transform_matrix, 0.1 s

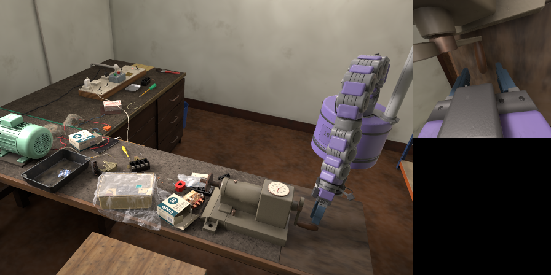R 572 257 82, 45 17 -88, -71 -52 -47, 60. Base. Camera 1461 685 938, -52 -68 -52, -82 57 7
matrix: 0.541 -0.711 0.449 0.572 -0.833 -0.525 0.173 0.257 0.113 -0.468 -0.876 0.082; gripper: 0.060
base: 0.000 0.000 0.000

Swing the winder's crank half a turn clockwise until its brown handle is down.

matrix: 0.541 -0.710 0.451 0.551 -0.834 -0.525 0.173 0.253 0.114 -0.469 -0.876 0.120; gripper: 0.077
